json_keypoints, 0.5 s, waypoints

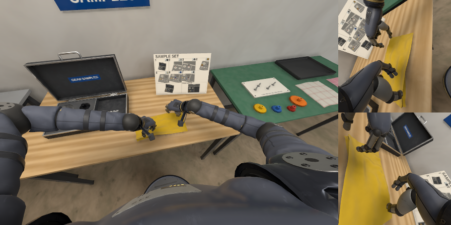R 530 -135 81, 24 -7 -97, 67 73 11, 45, tips 15 17 124, 24 77 126, 6 76 125, -10 40 66, -22 39 59. L 429 39 82, -5 20 -98, -66 73 18, 44, tips 15 -17 125, 24 -76 125, 6 -76 125, -10 -40 66, -21 -39 59. Base. Head -13 54. Camera 121 -16 682, 57 -13 -81, -22 -98 0
{"right": {"points": [500.9, -125.7, 196.8, 508.6, -158.2, 77.1, 551.9, -110.8, 84.4], "thumb": [15.2, 16.9, 124.4], "index": [23.7, 76.6, 125.6], "middle": [6.1, 76.4, 125.3], "ring": [-9.9, 40.5, 66.0], "little": [-21.7, 38.8, 59.3]}, "left": {"points": [434.7, 15.5, 199.5, 407.8, 62.5, 87.8, 450.2, 15.9, 76.3], "thumb": [15.2, -17.2, 124.6], "index": [23.6, -76.1, 125.2], "middle": [6.5, -76.4, 125.2], "ring": [-9.8, -39.9, 66.3], "little": [-21.0, -39.4, 59.5]}, "base": [0.0, 0.0, 0.000], "head": [-0.219, 0.950]}

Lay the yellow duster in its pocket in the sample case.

{"right": {"points": [537.1, -70.1, 181.6, 539.3, -102.5, 61.7, 553.4, -39.7, 62.2], "thumb": [15.2, 16.9, 124.3], "index": [23.4, 76.2, 125.6], "middle": [6.1, 77.1, 124.9], "ring": [-9.9, 40.5, 66.1], "little": [-21.5, 38.8, 59.3]}, "left": {"points": [437.8, -38.6, 182.3, 430.6, 2.6, 65.3, 443.0, -60.4, 60.1], "thumb": [15.2, -16.5, 124.3], "index": [23.7, -75.4, 125.2], "middle": [6.3, -76.9, 125.1], "little": [-21.2, -39.4, 59.0]}}
